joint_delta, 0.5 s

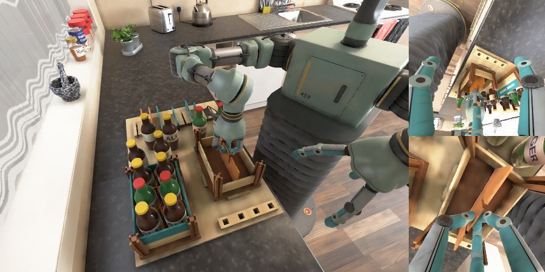R joints 92 30 -81 115 -127 124 66, 421 -107 116, -2 -3 -100, -92 39 1, 0, tips 0 -11 145, 5 3 145, -5 4 145. L joints 98 49 -67 117 -105 115 70, 410 165 242, 3 -34 -94, 83 53 -17, 142, tips 0 82 147, 71 -41 147, -71 -40 147. Torso joints 375. Base. Camera 743 155 607, -45 -53 -72, -75 66 -2

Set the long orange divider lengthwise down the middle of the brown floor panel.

R494499497510492497511533t500526482i469482470m531482470 Lt500500500i501500500m500500500 B500500500
